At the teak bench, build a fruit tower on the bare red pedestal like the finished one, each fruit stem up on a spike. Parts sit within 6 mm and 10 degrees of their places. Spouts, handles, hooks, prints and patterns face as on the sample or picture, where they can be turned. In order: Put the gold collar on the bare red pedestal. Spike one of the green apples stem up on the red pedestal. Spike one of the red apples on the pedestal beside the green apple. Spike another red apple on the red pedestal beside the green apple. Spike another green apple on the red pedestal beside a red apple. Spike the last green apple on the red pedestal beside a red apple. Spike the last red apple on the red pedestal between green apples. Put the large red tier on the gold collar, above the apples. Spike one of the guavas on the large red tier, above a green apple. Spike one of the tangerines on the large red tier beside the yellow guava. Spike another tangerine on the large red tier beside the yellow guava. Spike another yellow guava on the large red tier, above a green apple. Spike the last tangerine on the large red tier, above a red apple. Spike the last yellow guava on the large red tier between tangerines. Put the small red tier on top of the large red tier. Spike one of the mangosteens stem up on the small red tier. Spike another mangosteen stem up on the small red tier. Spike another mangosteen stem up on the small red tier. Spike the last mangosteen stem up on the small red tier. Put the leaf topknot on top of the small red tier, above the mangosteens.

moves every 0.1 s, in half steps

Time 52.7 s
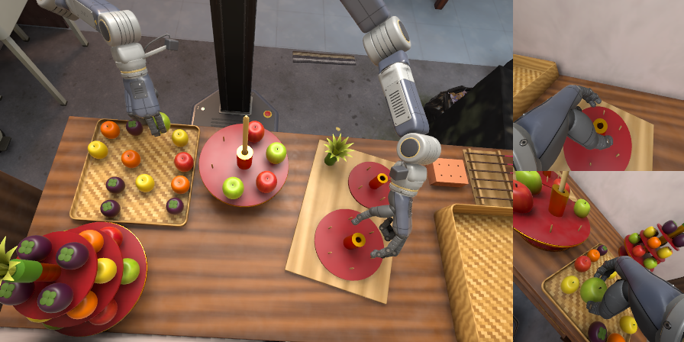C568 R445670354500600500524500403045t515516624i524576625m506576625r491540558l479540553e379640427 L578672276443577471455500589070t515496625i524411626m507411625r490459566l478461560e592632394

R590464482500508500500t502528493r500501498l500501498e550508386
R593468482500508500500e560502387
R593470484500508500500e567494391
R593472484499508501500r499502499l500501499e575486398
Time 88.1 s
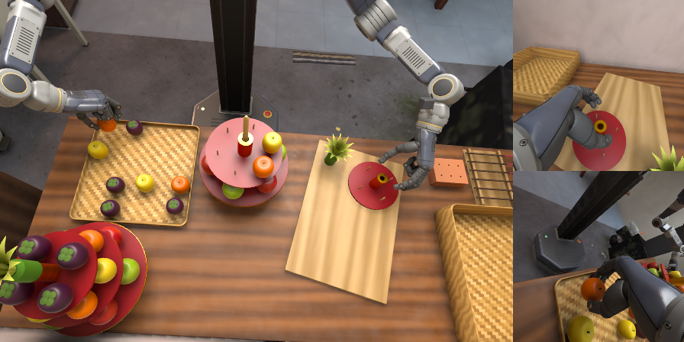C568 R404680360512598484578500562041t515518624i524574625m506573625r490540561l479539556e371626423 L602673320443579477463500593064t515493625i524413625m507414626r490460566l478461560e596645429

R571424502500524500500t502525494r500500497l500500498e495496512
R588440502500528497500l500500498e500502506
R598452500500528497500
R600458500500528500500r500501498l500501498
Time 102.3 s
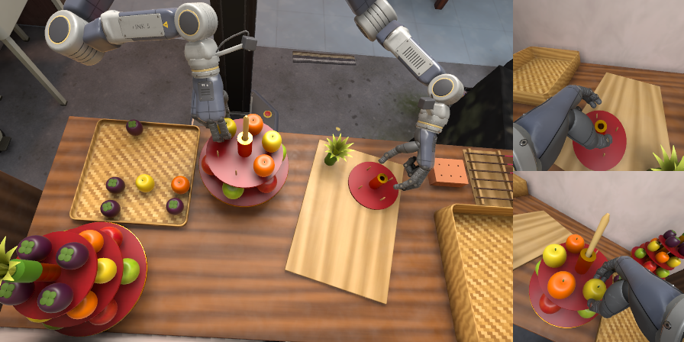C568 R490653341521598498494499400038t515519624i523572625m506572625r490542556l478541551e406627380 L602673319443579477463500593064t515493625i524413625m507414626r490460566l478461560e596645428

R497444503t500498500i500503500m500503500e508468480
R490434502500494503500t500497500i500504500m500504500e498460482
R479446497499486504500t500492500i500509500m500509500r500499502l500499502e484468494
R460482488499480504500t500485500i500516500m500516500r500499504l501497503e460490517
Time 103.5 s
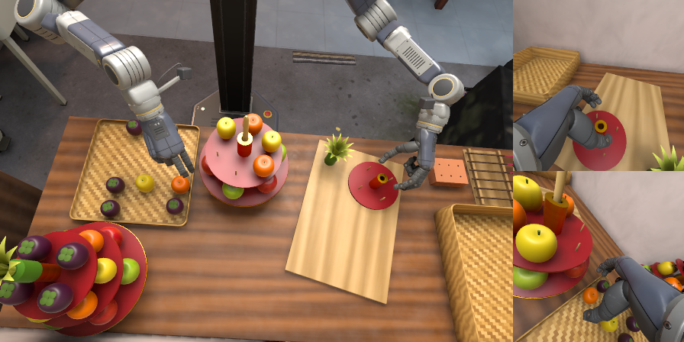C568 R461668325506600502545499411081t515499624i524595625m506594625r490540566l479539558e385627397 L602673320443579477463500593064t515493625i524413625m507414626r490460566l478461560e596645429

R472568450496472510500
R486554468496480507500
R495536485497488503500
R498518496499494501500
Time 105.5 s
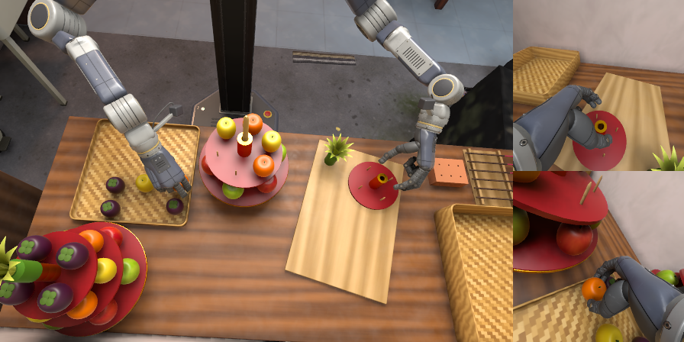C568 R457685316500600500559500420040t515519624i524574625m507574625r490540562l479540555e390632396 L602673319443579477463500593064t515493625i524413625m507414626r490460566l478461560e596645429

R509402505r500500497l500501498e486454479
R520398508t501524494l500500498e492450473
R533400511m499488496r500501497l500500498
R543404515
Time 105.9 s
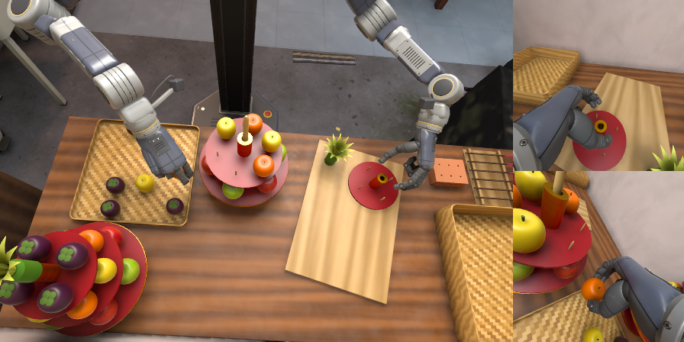C568 R463663318500600500559500419040t515518624i524573625m507573625r490540559l479540553e388622390 L602673320443579477463500593064t515493625i524413625m507414626r490460566l478461560e596645429

R550410519
R559416521t502524494r500501498l500501499e524454459
R566424522e531452458
R569442522
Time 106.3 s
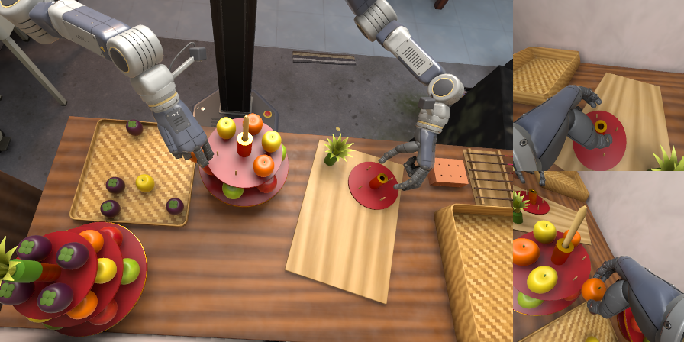C568 R477645322500600500559500420040t515518624i524573625m506573625r490541557l478541552e393612382 L602673320443579477463500593064t515493625i524413625m507414626r490460566l478461560e596645429

R566460522
R546488518r500501499l500501499
R523508510
R506512505
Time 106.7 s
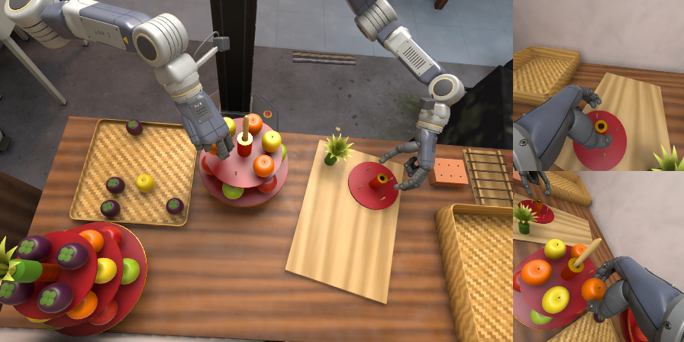C568 R486644325500600500559501420040t515518624i524573625m506573625r490542556l478542551e399609377 L602673319443579477463500593064t515493625i524413625m507414626r490460566l478461560e596645429

hold
hold
hold
R499508501
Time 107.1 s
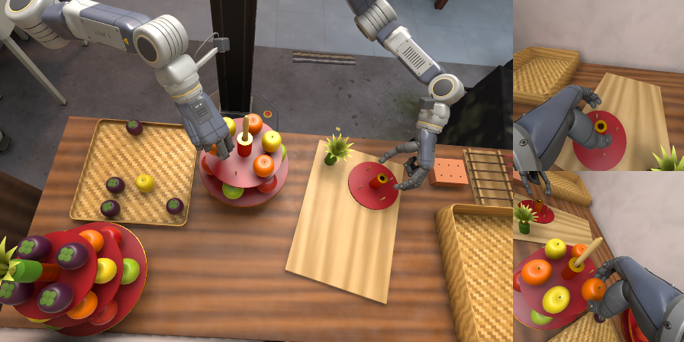C568 R486644325500600500559500420040t515518624i524573625m506573625r490542556l478542551e399610377 L602673320443579477463500593064t515493625i524413625m507414626r490460566l478461560e596645429

R496518502
R494526500
R496530502e499512504
R497530503e499512504
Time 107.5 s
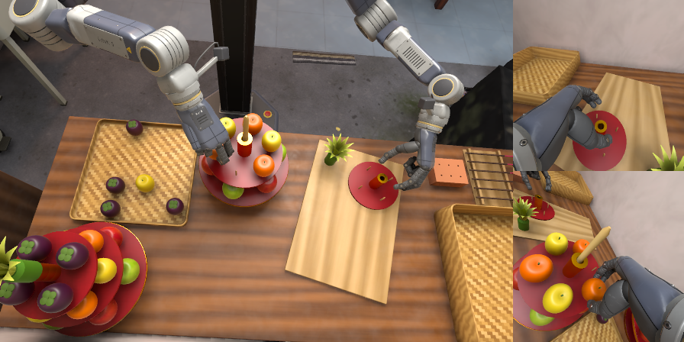C568 R485649324500600500559500420040t515518624i524573625m506573625r490542556l478542551e399612378 L602673320443579477463500593064t515493625i524413625m507414626r490460566l478461560e596645429

R497534506e497514506
R497538506
R497536506
R496524504
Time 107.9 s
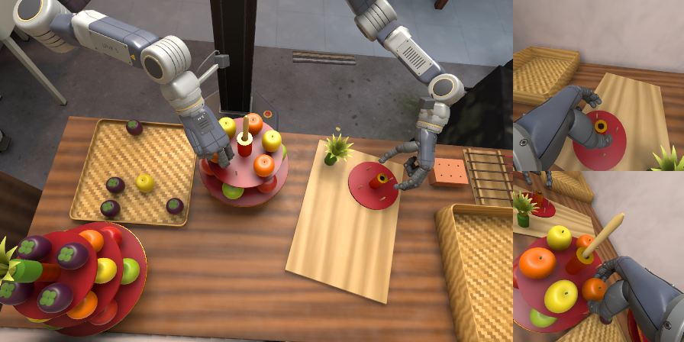C568 R486655325501600499559499420040t515518624i524573625m506572624r490542556l478542551e399615379 L602673320443579477463500593064t515493625i524413625m507414626r490460566l478461560e596645429

R496516504
hold
hold
R497506503t502518497i499491499m500492498
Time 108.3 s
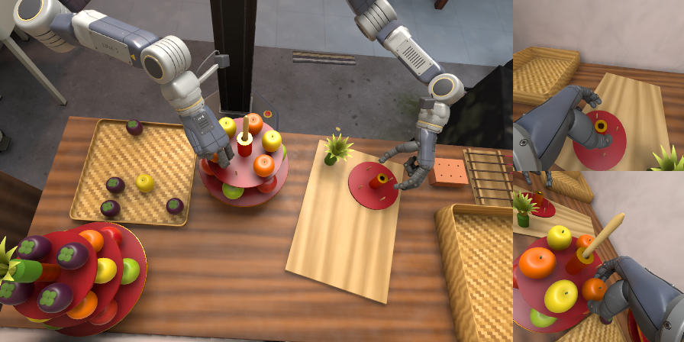C568 R486655325501600499559499420040t515518624i524573625m506572624r490542556l478542551e399615379 L602673320443579477463500593064t515493625i524413625m507414626r490460566l478461560e596645429

R497494503t501506499i499497499m500497499
R497472503t500499500i500501500m500501500
R496450504t500498500i500502500m500502500
R487436505500498497500t499497500i500503500m500503500
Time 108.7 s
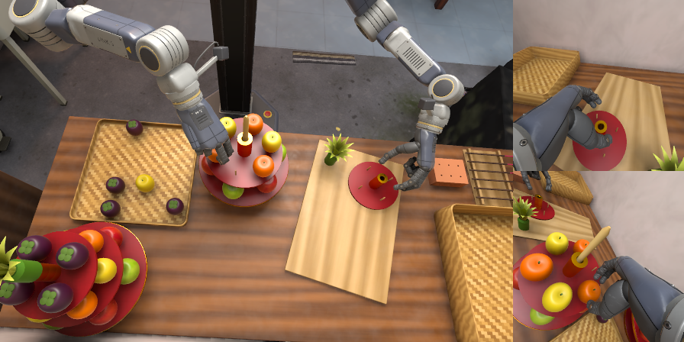C568 R485648325500600500560500420043t515516624i524574625m506574625r490542556l478542551e399612378 L602673319443579477463500593064t515493625i524414625m507414626r490460566l478461560e596645429

R476442505t500492500i500509500m500509500r500499502l500499502e485472502
R454472506503498497500t500486500i500516500m500517500r500499503l500499503e467490518
R434506507504498496500t500487500i500516500m500516500r500498507l501498506e452516538
R418534507505496494500r500499506l501499503e446536553
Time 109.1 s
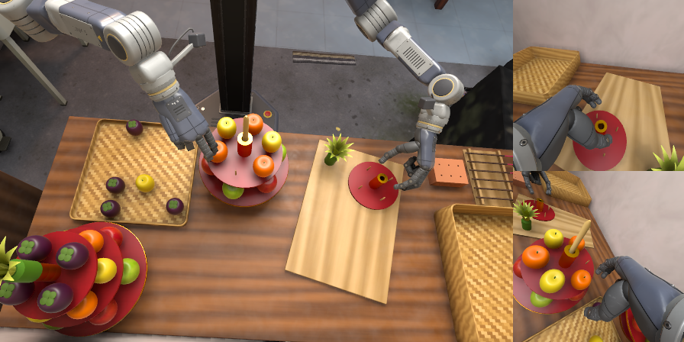C568 R474644326503600502561500421073t515502624i524591625m506591625r490540561l478540555e392611382 L602673320443579477463500593064t515493625i524413625m507414626r490460566l478461560e596645429

R412548504507496493500e449544562
R412556504507496493500r500500502l500500502e455544564
R415558501505496494500r500500502
R415560495505496494500r500500502
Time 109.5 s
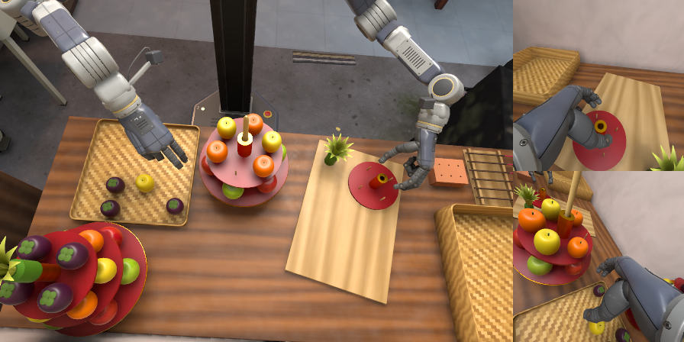C568 R455657326508599507564500423078t515500624i524593625m506592625r490540564l478540557e382621396 L602673320443579477463500593064t515493625i524413625m507414626r490460566l478461560e596645429

R416560488505496494500r500500502l500500502
R418560480505498494500
R424560474505498494500
R433558469505496494500e508514500
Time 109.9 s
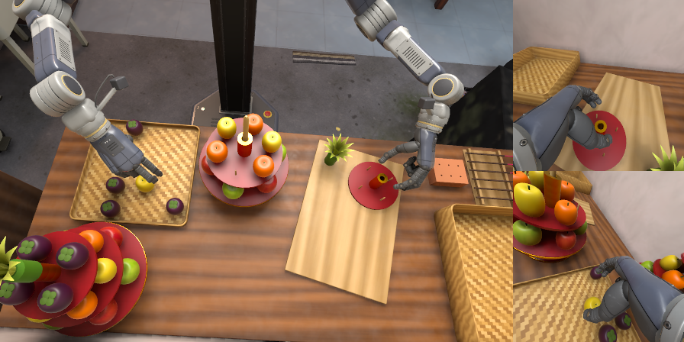C568 R438670321513598512565500424078t515500624i524593625m506592625r490540566l478540559e381628404 L602673320443579477463500593064t515493625i524413625m507414626r490460566l478461560e596645429

R446556470504496496500l501499501e512508490
R468546479503498497500
R485532489
R494516497
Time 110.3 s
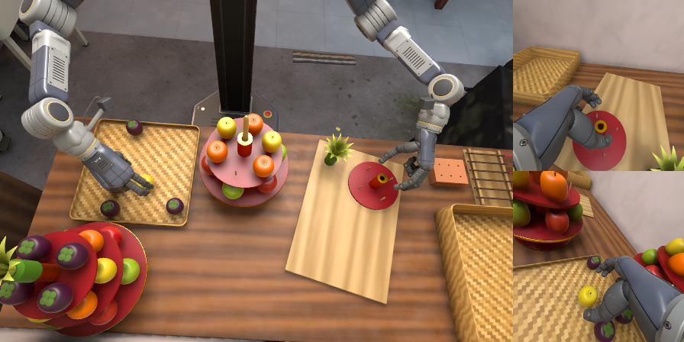C568 R432679317515598514566500425078t515500624i524593625m506592625r490540566l479539560e383630402 L602673319443579477463500593064t515493625i524413625m507414626r490460566l478461560e596645429

hold
hold
hold
R500526500t500510500i500491500m500491500
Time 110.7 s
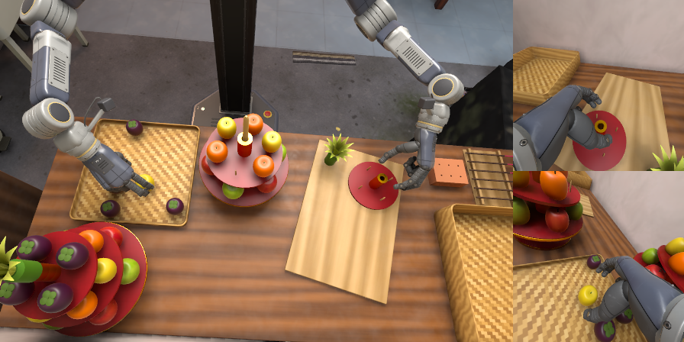C568 R432680317515598514566500425077t515500624i524593625m506592625r490540566l479539560e384631402 L602673320443579477463500593064t515493625i524413625m507414626r490460566l478461560e596645429

R500554500t500513500i500487500m500488500
R499556501t500513500i500487500m500488500
R499544501t500512500i500488500m500488500
R500526503t500510500i500488500m500489500
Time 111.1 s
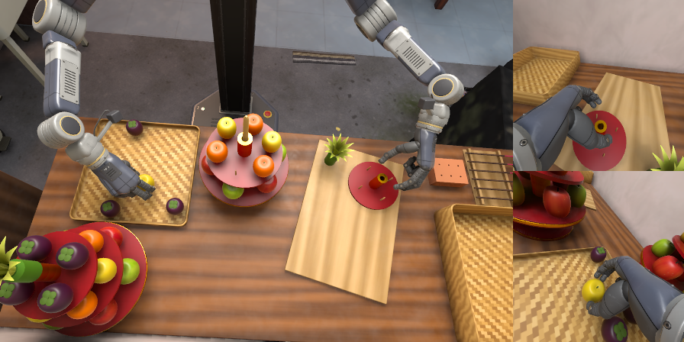C568 R432692317515598514566501425045t515516624i524576625m506576625r490540566l479539560e387635403 L602673319443579477463500593064t515493625i524413625m507414626r490460566l478461560e596645429

R500510503t500509500i500488500m500489500
Rt501502500i499500500m500501500
Rt501512498i499498499m500498499r500500498l500500498
Rt502522495i498494498m500494497r500500497
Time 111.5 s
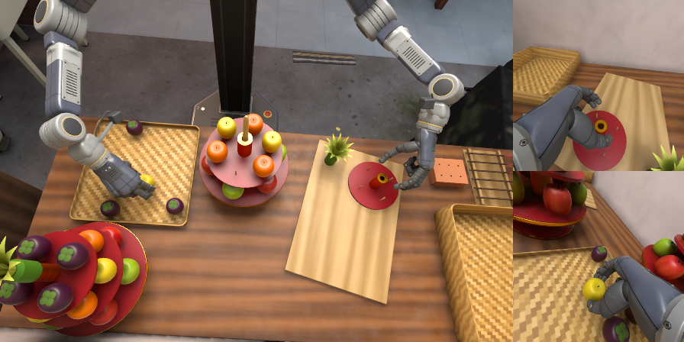C568 R432692317515598514566500425041t515519624i524575625m506574625r490540565l479539559e387636403 L602673320443579477463500593064t515493625i524413625m507414626r490460566l478461560e596645429

R499496501t501522495i499490498m500491497l501500497
R500472503t501523494i499486497m499487496r500500497e490484496
R503444500499498499500t501522495i499485497r500500497l501501497e484474494
R514418497499494499500t502522495e488466481
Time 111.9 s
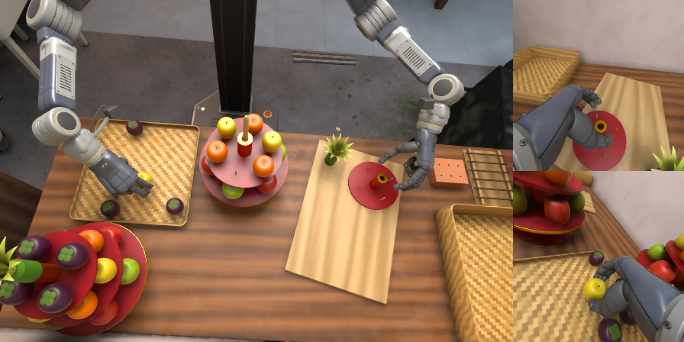C568 R432684317515598514567500426037t514520624i524572625m506573625r491540561l480539555e385633402 L602673319443579477463500593064t515493625i524413625m507414626r490460566l478461560e596645429

R532406494501488499500m500488497r500500497l500500498e496458466
R555412488500484500500t502523494i498488497l500500498e509456451
R571426481500484500500m500489497r500500497l500500498e524460444
R584438479500484500500e537462439
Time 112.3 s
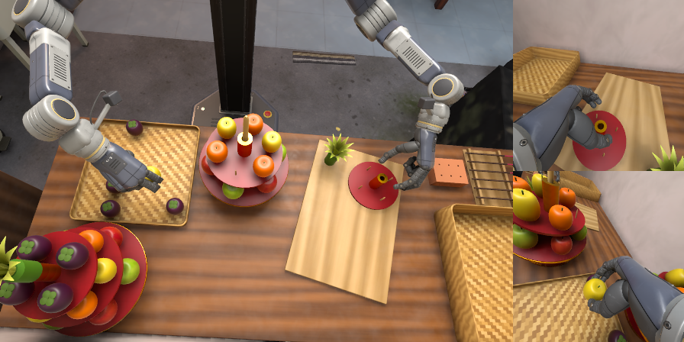C568 R445666313514598515575500434037t514520624i524572625m506572625r491540558l479540553e387624393 L602673320443579477463500593064t515493625i524414625m507414626r490460566l478461560e596645429

R588444480500484500500r499501498l500501498e545464438
R591444483500484500500e551464441
R590446485500484500500e557464444
R592448489499484499500r500501499l500501499e560464449
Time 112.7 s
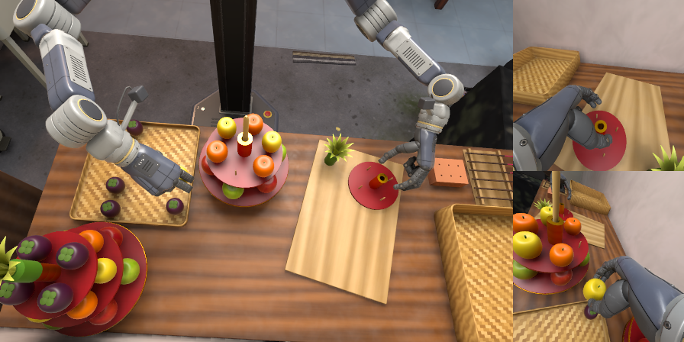C568 R466654309511598517583500444037t514520624i524572625m506572625r490541557l479541551e397616380 L602673320443579477463500593064t515493625i524414625m507414626r490460566l478461560e596645429

R593448493499484499500e563464455
R593450501499484499500e565466459
R591452510500484500500i499488498r500502499e566472466
R586460516500486500500e562472470
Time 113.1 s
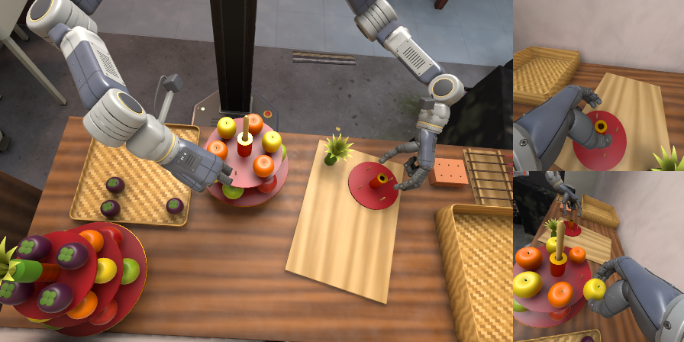C568 R487644309509598519589500455037t514520624i524572625m506572625r490542556l478541551e411609371 L602673319443579477463500593064t515493625i524413625m507414626r490460566l478461560e596645429

R577472522499488499500
R552492520499490499500
R528508514
R509510508501498499500
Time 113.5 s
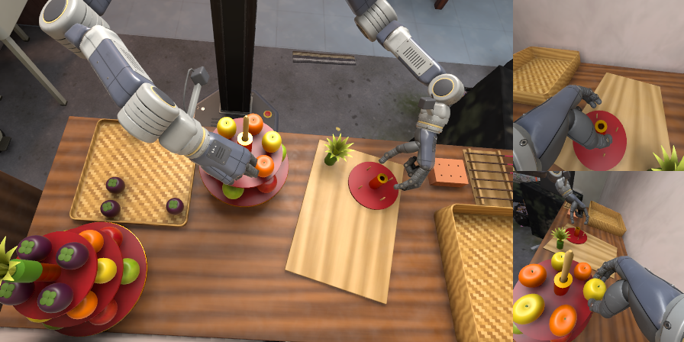C568 R497643312508598519592500460037t514520624i524572626m506572625r490543556l478541551e419607368 L602673320443579477463500593064t515493625i524413625m507414626r490460566l478461560e596645429

hold
hold
hold
R496508504
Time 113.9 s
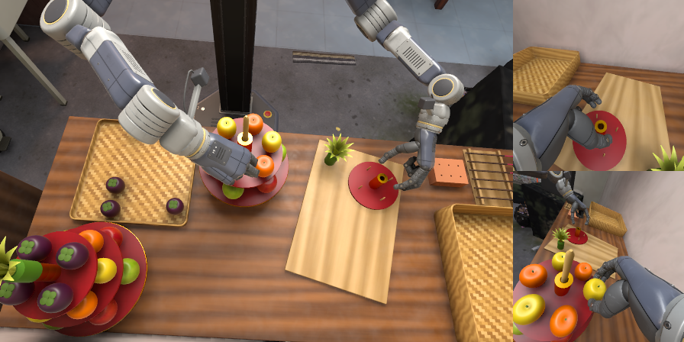C568 R497643312509598519592500460037t514520624i524572626m506572625r490543556l478541551e419607368 L602673320443579477463500593064t515493625i524413625m507414626r490460566l478461560e596645429

R495518506
R493524505
R496528502
R497532503
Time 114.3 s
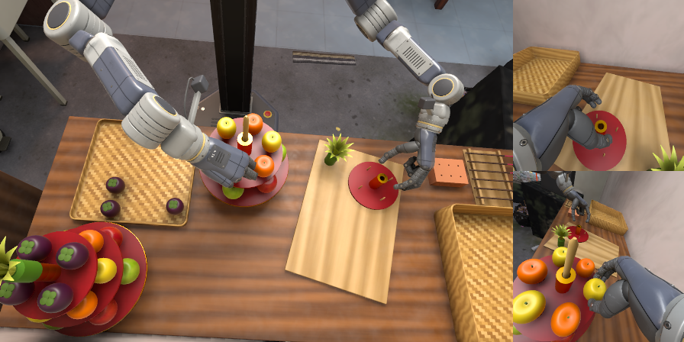C568 R497648312509598519592499460037t515520624i524572626m506572625r490543556l478541551e418610369 L602673320443579477463500593064t515493625i524414625m507414626r490460566l478461560e596645429

R497536503
R497542503500500503500
R496542502e503512503
R496532502
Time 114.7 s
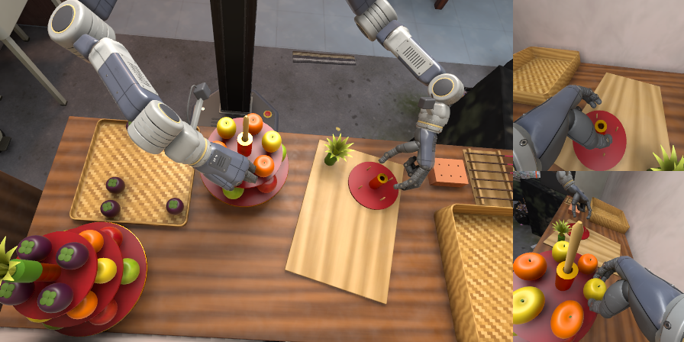C568 R497654312509598519592499460037t515520624i524572625m506572625r490543556l478541551e419613370 L602673320443579477463500593064t515493625i524413625m507414626r490460566l478461560e596645429

hold
R496516504
hold
Rt502517497i499491498m500492498 L500504500t500496500i500504500m500504500
